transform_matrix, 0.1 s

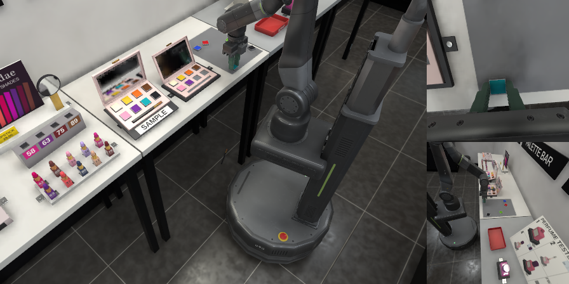R 370 -135 879, 0 0 -100, -24 -97 0, 28. Camera -49 921 1708, 28 -58 -77, -89 -45 1
matrix: 0.970 -0.243 -0.001 0.370 -0.243 -0.970 0.001 -0.135 -0.002 -0.001 -1.000 0.879; gripper: 0.028

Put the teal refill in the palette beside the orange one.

matrix: 0.970 -0.243 0.000 0.371 -0.243 -0.970 0.001 -0.134 0.000 -0.001 -1.000 0.890; gripper: 0.026
